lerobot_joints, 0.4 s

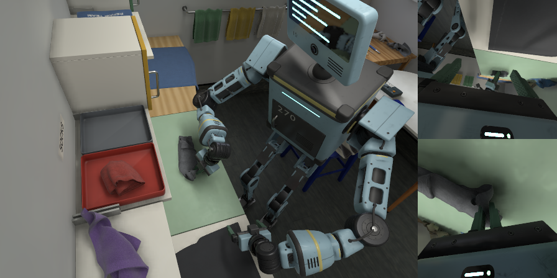R joints 63 31 -67 106 28 -107 57, 454 -200 24, 22 -34 -91, -1 93 -36, 10. L joints 87 34 -83 68 123 -76 -97, 501 134 79, -36 -66 -67, 88 -48 0, 110. Torso joints 443. Base. Camera 923 271 1012, -49 -45 -75, -75 66 10
{"right_j1.pos": 62.9, "right_j2.pos": 30.5, "right_j3.pos": -66.8, "right_j4.pos": 106.0, "right_j5.pos": 27.5, "right_j6.pos": -107.1, "right_j7.pos": 57.5, "right_grip.pos": 9, "left_j1.pos": 86.6, "left_j2.pos": 34.2, "left_j3.pos": -82.9, "left_j4.pos": 67.9, "left_j5.pos": 122.9, "left_j6.pos": -75.6, "left_j7.pos": -97.4, "left_grip.pos": 100, "t1.pos": 442.9, "forward.pos": 0.0, "left.pos": 0.0, "turn_left.pos": 0.0}

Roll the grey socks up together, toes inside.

{"right_j1.pos": 61.8, "right_j2.pos": 31.0, "right_j3.pos": -61.4, "right_j4.pos": 107.4, "right_j5.pos": 31.8, "right_j6.pos": -104.2, "right_j7.pos": 59.1, "right_grip.pos": 5, "left_j1.pos": 86.6, "left_j2.pos": 34.2, "left_j3.pos": -82.9, "left_j4.pos": 67.9, "left_j5.pos": 122.9, "left_j6.pos": -75.6, "left_j7.pos": -97.4, "left_grip.pos": 100, "t1.pos": 442.8, "forward.pos": 0.1, "left.pos": 0.0, "turn_left.pos": 0.0}
